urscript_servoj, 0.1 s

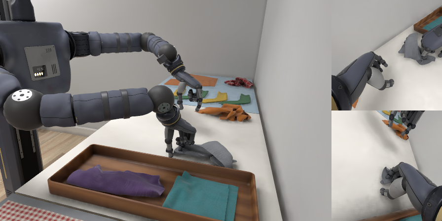R joints 72 11 -70 57 87 -64 -37, 636 27 16, 0 -2 -100, 25 97 -2, 20, tips 15 22 124, 15 71 125, 7 43 74, -10 40 66, -21 39 60. L joints 93 53 -95 105 59 -59 68, 609 209 104, 6 -17 -98, -100 -7 -5, 29, tips 15 -16 124, 15 -77 125, 6 -43 74, -10 -40 66, -21 -39 59. Torso joints 554. Base. Camera 888 -612 401, -39 86 -34, 90 43 4
servoj([1.2600, 0.1891, -1.2184, 0.9972, 1.5179, -1.1215, -0.6505]) # right
rq_move(201) # right
set_thumb([0.015, 0.022, 0.124]) # right
set_index([0.015, 0.071, 0.125]) # right
set_middle([0.007, 0.043, 0.074]) # right
set_ring([-0.010, 0.040, 0.066]) # right
set_little([-0.021, 0.039, 0.060]) # right
servoj([1.6252, 0.9328, -1.6615, 1.8281, 1.0375, -1.0247, 1.1927]) # left
rq_move(179) # left
set_thumb([0.015, -0.016, 0.124]) # left
set_index([0.015, -0.077, 0.125]) # left
set_middle([0.006, -0.043, 0.074]) # left
set_ring([-0.010, -0.040, 0.066]) # left
set_little([-0.021, -0.039, 0.059]) # left
set_torso([0.554])
set_base([0.000, 0.000, 0.0000])

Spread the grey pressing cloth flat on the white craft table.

servoj([1.2520, 0.1548, -1.1737, 0.8950, 1.5950, -1.1679, -0.8645]) # right
rq_move(205) # right
set_thumb([0.015, 0.024, 0.124]) # right
set_index([0.014, 0.071, 0.125]) # right
set_little([-0.022, 0.039, 0.059]) # right
servoj([1.6249, 0.9325, -1.6617, 1.8266, 1.0382, -1.0240, 1.1917]) # left
rq_move(178) # left
set_index([0.015, -0.078, 0.125]) # left
set_little([-0.021, -0.039, 0.060]) # left
set_base([0.000, 0.000, -0.0001])
